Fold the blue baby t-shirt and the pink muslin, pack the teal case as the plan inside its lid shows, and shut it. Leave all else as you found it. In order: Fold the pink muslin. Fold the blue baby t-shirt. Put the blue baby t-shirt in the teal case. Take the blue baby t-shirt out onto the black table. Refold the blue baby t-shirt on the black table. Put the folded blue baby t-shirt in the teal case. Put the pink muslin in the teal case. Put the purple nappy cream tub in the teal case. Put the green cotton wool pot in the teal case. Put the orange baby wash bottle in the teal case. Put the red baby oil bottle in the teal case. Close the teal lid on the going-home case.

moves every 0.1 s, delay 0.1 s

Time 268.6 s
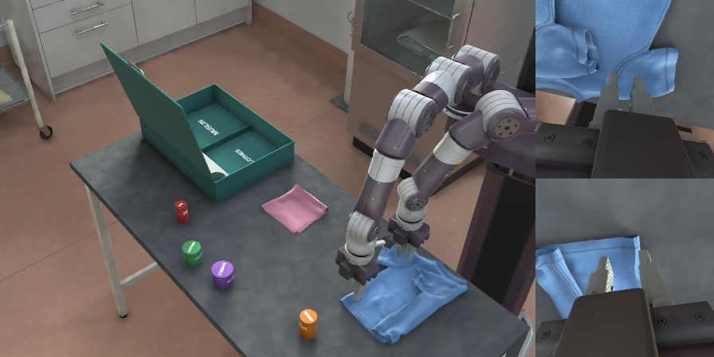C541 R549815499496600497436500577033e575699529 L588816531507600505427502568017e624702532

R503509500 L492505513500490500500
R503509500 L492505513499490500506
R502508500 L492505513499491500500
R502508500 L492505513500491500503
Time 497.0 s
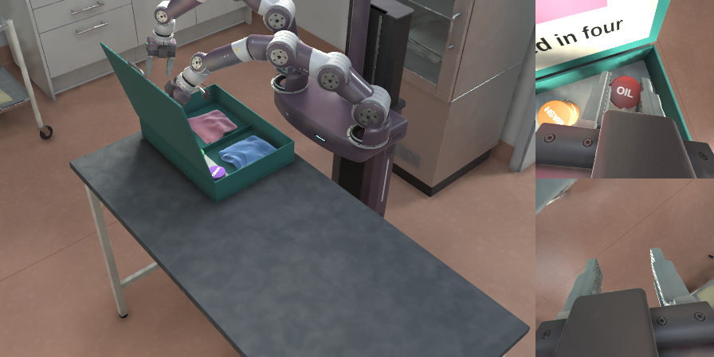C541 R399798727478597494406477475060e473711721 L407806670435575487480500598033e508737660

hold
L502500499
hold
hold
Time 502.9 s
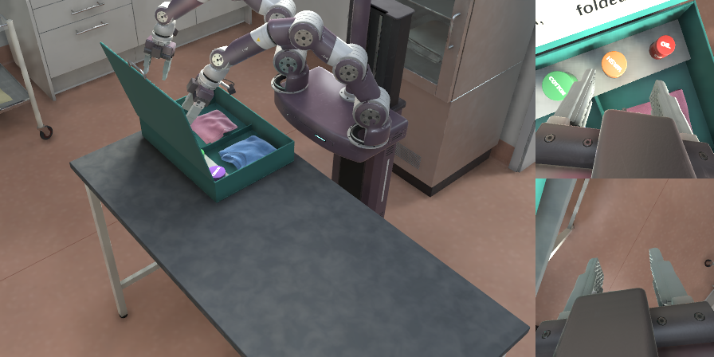C541 R397797723473596491406476525057e474711720 L434794656448585491484500599068e526713650

R499497495494516500500 L524496482501500496500
R499498495494517501497 L524496481501500497504
R498498495493516501497 L523496481500500497500
R498497495493516500500 L523496481500500496504
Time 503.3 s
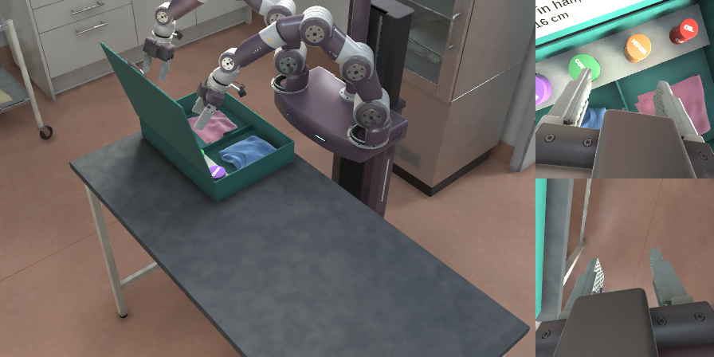C541 R395797721470595488415479549054e474711720 L443793648451587492484500599076e532708646

R499497496493516499500 L523497481501499496500
R499498495493516499500 L523498481501499497500
R499498495493516500500 L523498480500498497500
R499497495493516500500 L522498479500496498500
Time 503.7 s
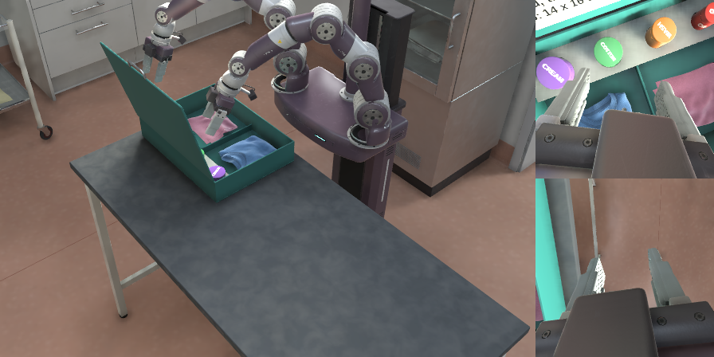C541 R394796719468594486429486569054e474711720 L452792640455589492483500598080e539704642

R498497496492516500500 L521498478500495499500
R498497496492516499497 L520499478500495499504
R499497495492516499497 L520499478500495498500
R499497495492516499500 L520500478500494498500
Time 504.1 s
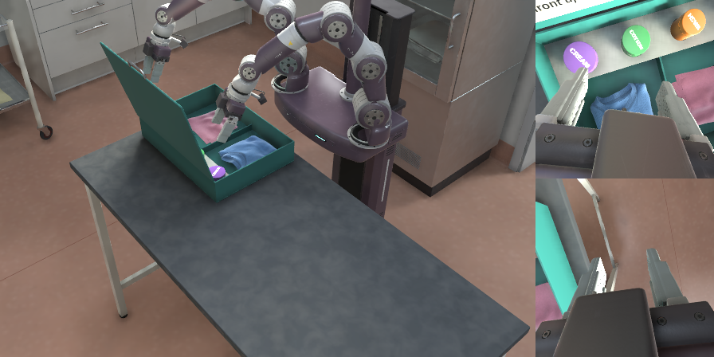C541 R393795717466592483450498587051e474710720 L462791630458590489475499597084e544702640

R498497495492516499500 L521500478500494499500
R498497495492516498500 L521499478500495499500
R499498495492515498500 L520499478500495499500
R499498495492515498500 L520499477500494499503
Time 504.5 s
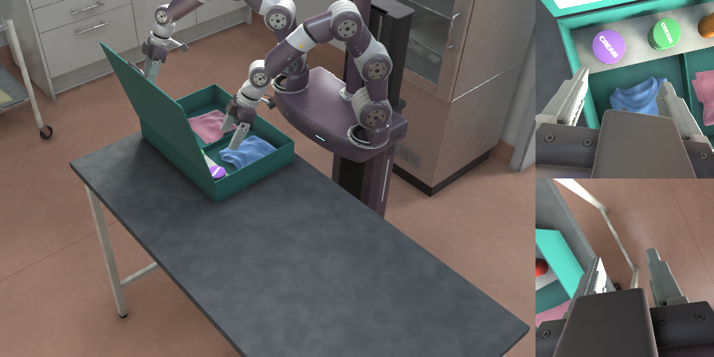C541 R392795715464591480469508595051e474710720 L469792622459590487468499595084e550700637

R498498495492515498500 L520499477500495499500
R498497495491516498497 L521499478500495499503
R499497495491516498500 L521500478500495499500
R499497495491515498500 L521500478500494498500
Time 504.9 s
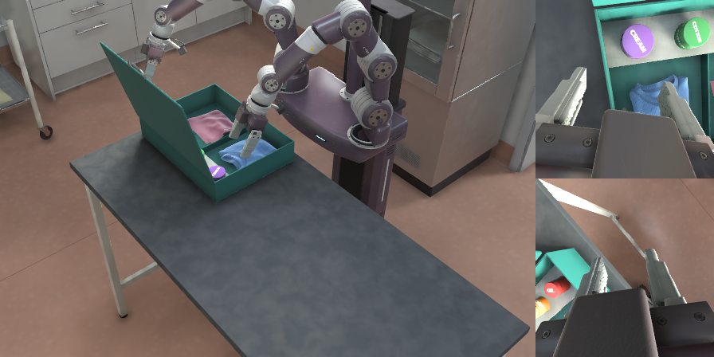C541 R391794713463590477492521597048e474710719 L477792612461591485461499592088e555698636

R499497495491515498500 L520499478500494498500
R499497495491515497500 L520499477500495499500
R499497495491515497500 L521500477500495499500
R499497495491515497500 L521500478500494499504
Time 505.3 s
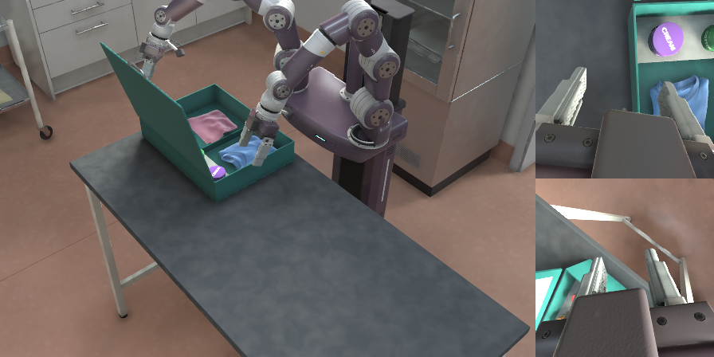C541 R390794711461588474515534593048e473710719 L485791603464592482454499589088e559698634

R499498495491515497500 L521500478500494499500
R499497495491515497500 L520499478500495499500
R498497495491514497500 L520499478500495499500
R498497495490514496497 L521499477500495499500
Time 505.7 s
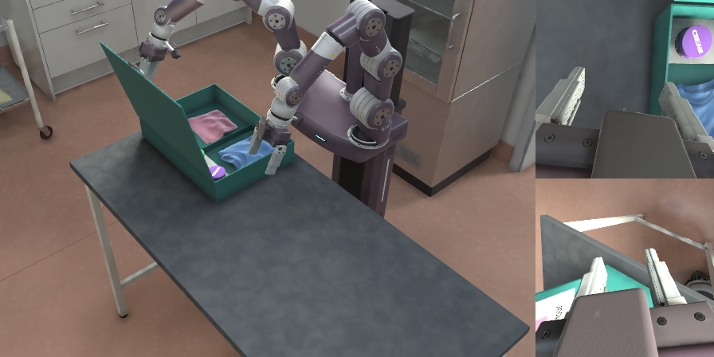C541 R389793709459587471536544582048e473710719 L493792594466592480448499585092e562697633

R499498495490515496500 L521499477500494498500
R499498495490515496500 L519499478499495498500
R499497495490514496500 L516500483499496499500
R499497496491513496500 L512500488500497500500
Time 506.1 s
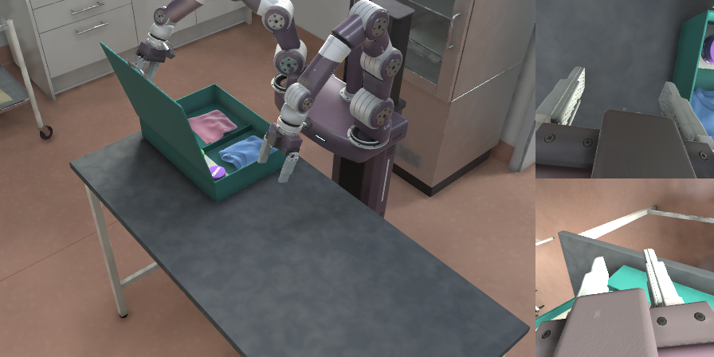C541 R388793707458585467555552565045e472711720 L501792585469593478442500581092e564697632

R499497497493511496500 L507499494500498500500
R500498497495508497500 L503499497
R500498498497504499500
hold
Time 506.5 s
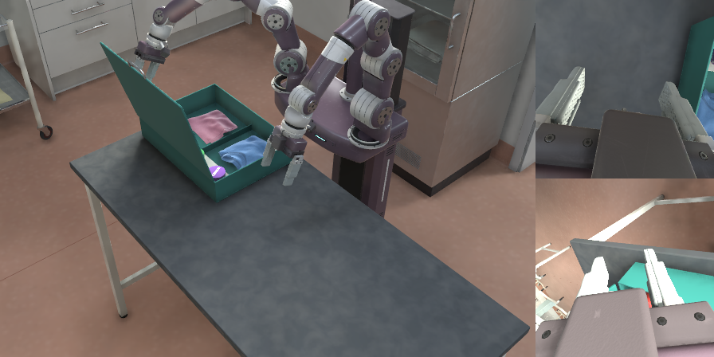C541 R387792706458584466565554553045e472711719 L502792584470593478441500580092e564697632

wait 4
R502499500
hold
R502498500
hold
hold
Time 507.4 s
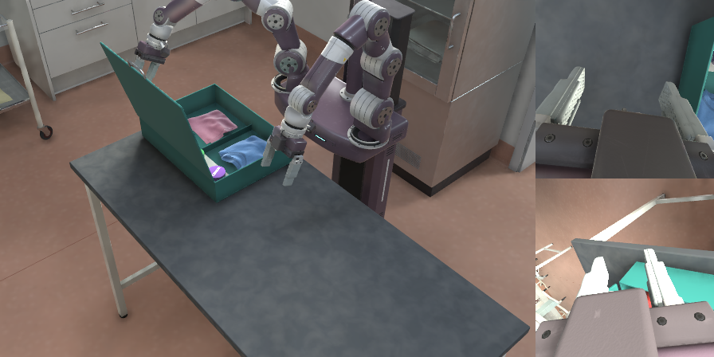C541 R387792706458584465565554553045e472710719 L502792584470593478441500580092e564697632

hold
R501497500 L501497500e500497499
R501493500 L501494500e500494499
R501489500e500490500 L501489500e499489499
R501485500e500487500 L501486500e499485499
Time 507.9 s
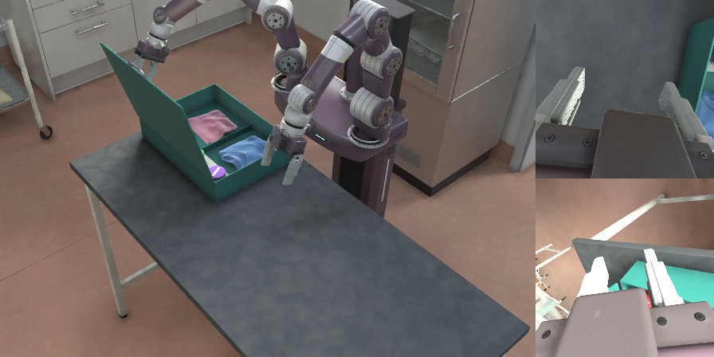C541 R387790706458584465565554553045e472708719 L502790584470593478441500580092e564694632

R501481500e500482500 L501482500e499481499
R502478500e500479500 L502479501e499478500
R502474500e500476500 L502474500e500476501
R501471500e501475500 L501472500e501476501
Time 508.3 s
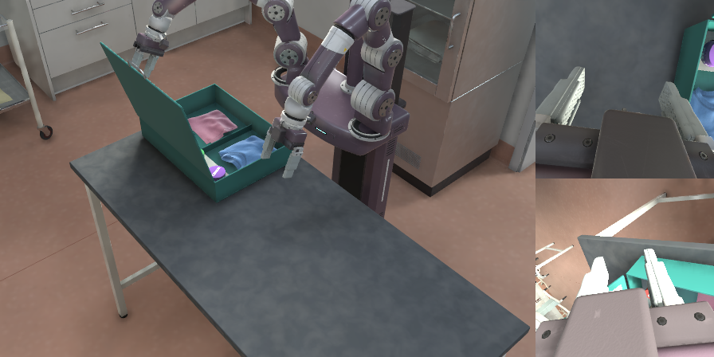C541 R387782706458584465565554553045e472700719 L502782584470593478441500580092e564685632

R501470500e501474500 L501470500e502476502
R501472500e501475500 L501473500e501476501
R501475500e500477500 L501476500e500476500
R501475500e500477500 L502476500e500477500
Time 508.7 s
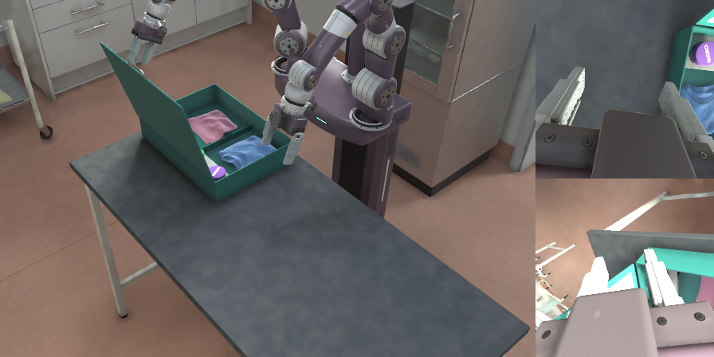C541 R387771706458584465565554553045e473689719 L502770584470593478441500580092e564675632

R501475500e500476500 L502476500e500477500
R502476500e500477500 L501476500e500477500
R501477500e499478500 L501478500e499477499
R501477500e499478500 L501478500e499477499
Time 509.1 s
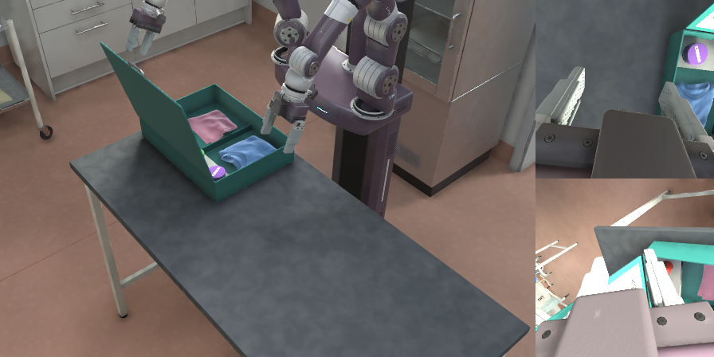C541 R387761706458584465565554553045e473679719 L502760584470593478441500580092e564665632

R501476500e500477500 L501476500e500477500
R502475500e500477500 L502475500e500477501
R502475500e500476500 L502475500e500477500
R501475500e500476500 L502476500e500477500
